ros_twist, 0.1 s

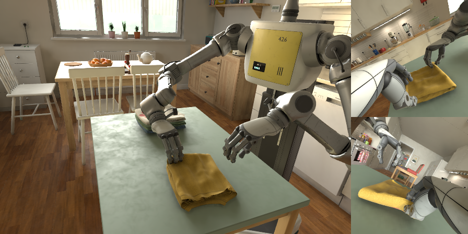R 654 45 40, -1 50 -87, 30 83 47, 5, tips 17 42 133, 25 63 135, 6 64 135, -11 60 132. L 546 201 108, 21 -22 -95, -96 16 -25, 42, tips 14 -22 134, 25 -80 135, 7 -79 135, -11 -80 132. Camera 1066 560 489, -56 -72 -41, -80 59 5

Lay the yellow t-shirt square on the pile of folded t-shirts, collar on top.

right_twist: {linear: {x: -0.032, y: -0.021, z: 0.012}, angular: {x: -0.03, y: 0.04, z: -0.22}}
right_gripper: {position: 0.000}
right_thumb: {thumb_x: 0.000, thumb_y: 0.000, thumb_z: 0.000}
right_index: {index_x: 0.000, index_y: 0.000, index_z: 0.000}
right_middle: {middle_x: 0.000, middle_y: 0.000, middle_z: 0.000}
right_ring: {ring_x: 0.000, ring_y: 0.000, ring_z: 0.000}
left_twist: {linear: {x: -0.020, y: -0.023, z: -0.006}, angular: {x: -0.05, y: -0.09, z: 0.15}}
left_gripper: {position: 0.041}
left_thumb: {thumb_x: 0.000, thumb_y: 0.000, thumb_z: 0.000}
left_index: {index_x: 0.000, index_y: 0.000, index_z: 0.000}
left_middle: {middle_x: 0.000, middle_y: 0.000, middle_z: 0.000}
left_ring: {ring_x: 0.000, ring_y: 0.000, ring_z: 0.000}
